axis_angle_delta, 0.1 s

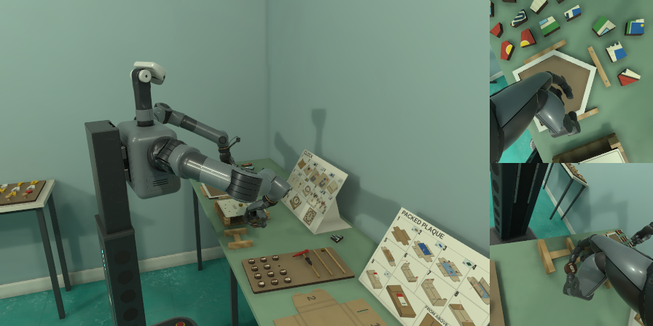R 412 -195 87, 0 1 -100, -37 93 0, 10, tips 17 28 108, 26 64 109, 6 44 64, -14 42 57. L 601 355 108, 8 -70 -71, -8 -71 70, 14, tips 17 -25 107, 26 -68 109, 6 -44 74, -13 -40 67. Base. Camera -291 -1381 830, 46 83 -32, 87 -49 -2

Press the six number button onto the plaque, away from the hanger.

right position: 0.3 6.5 0.1; rotation: 0.89 0.14 0.43 0.8; gripper: 0.0; thumb: 0.1 0.5 -0.2; index: 0.0 -0.5 -0.2; middle: 0.0 0.0 -0.1; ring: 0.0 0.0 0.0
left position: 0.0 0.0 0.0; gripper: 1.4; thumb: 0.0 0.0 0.0; index: 0.0 0.1 0.0; middle: 0.0 0.0 0.0; ring: 0.0 0.0 0.0
base: 0.0 0.0 0.0
